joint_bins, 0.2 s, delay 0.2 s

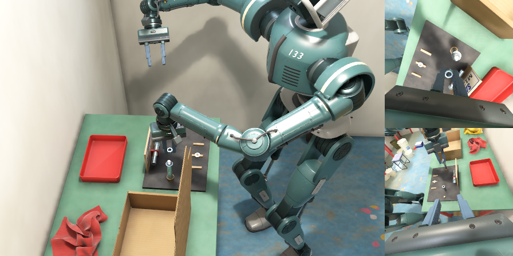R joints 3 75 6 103 -61 76 -57, 419 -342 251, 25 71 -66, 93 -36 -4, 40. L joints 70 -1 -70 63 -117 97 133, 514 -40 127, -1 -1 -100, 96 -27 0, 18. Torso joints 432. Base. Camera 919 1006 1413, -29 -62 -73, -89 45 -2

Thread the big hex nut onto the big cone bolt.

128 128 128 128 128 128 128 93 128 130 128 128 128 128 127 0 128 128 128 128
